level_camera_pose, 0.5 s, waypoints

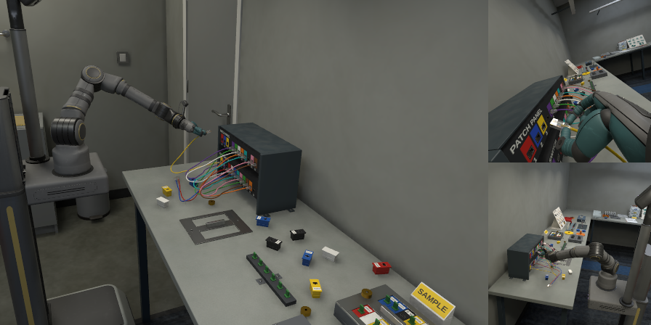R -134 480 1551, 88 44 17, 20 -3 -98, 2, tips 14 28 91, 16 47 92, 6 37 53. Base. Camera 706, 2 36 93, 100 -5 0
R466620638588544517520497402002t500500500i500500500m500500500 B500500500

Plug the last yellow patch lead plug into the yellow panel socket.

R476632629591539511513497401000t502509496i501491494m500501499
